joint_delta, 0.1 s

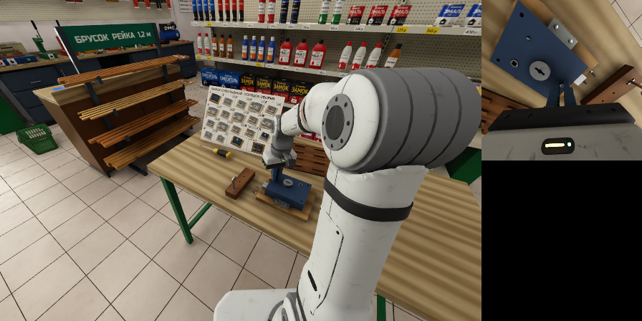R joints 0 10 115 0 55 167, 494 -2 73, 1 0 -100, -23 97 0, 8. Torso joints 342. Base. Camera 9 148 563, 77 -2 -64, -3 -100 0

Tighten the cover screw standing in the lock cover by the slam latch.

R500500500501500419515
